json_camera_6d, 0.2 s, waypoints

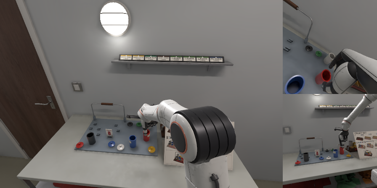R 39 264 899, 1 88 48, 21 -47 86, 37, tips 22 26 176, 21 107 178, 9 62 105, -14 57 94, -30 56 85. Base. Camera 785, 0 -87 -49
{"arm": {"position": [0.039, 0.264, 0.899], "rotation": [-0.979, -0.093, 0.183, 0.205, -0.469, 0.859], "gripper": 0.037, "thumb": [0.022, 0.026, 0.176], "index": [0.021, 0.107, 0.178], "middle": [0.009, 0.062, 0.105], "ring": [-0.014, 0.057, 0.094], "little": [-0.030, 0.056, 0.085]}, "base": [0.000, 0.000, 0.000]}

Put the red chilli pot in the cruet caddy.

{"arm": {"position": [0.038, 0.280, 0.908], "rotation": [-0.980, -0.091, 0.176, 0.198, -0.468, 0.861], "gripper": 0.038, "thumb": [0.022, 0.026, 0.176], "index": [0.021, 0.106, 0.178], "middle": [0.009, 0.062, 0.105], "ring": [-0.014, 0.057, 0.094], "little": [-0.030, 0.056, 0.085]}, "base": [0.000, 0.000, 0.000]}
